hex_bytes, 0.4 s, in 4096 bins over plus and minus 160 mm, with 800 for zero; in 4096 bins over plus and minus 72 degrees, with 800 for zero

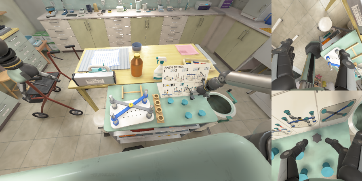R 524 684 465, 2 96 28, 100 0 -9, 48, tips 0 -34 145, 23 102 129, 0 32 146, -23 103 129. L -497 399 313, 0 100 -1, 64 1 77, 126, tips 0 76 145, 23 -74 147, 0 -74 147, -23 -74 147. Base. Camera 764, 0 80 59, 100 0 0

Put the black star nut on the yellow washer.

7697FD98B8047FB7F2AD48008418018008008008007C37FD800800800800800800800800800000800800800800800800800800800800800800800800800
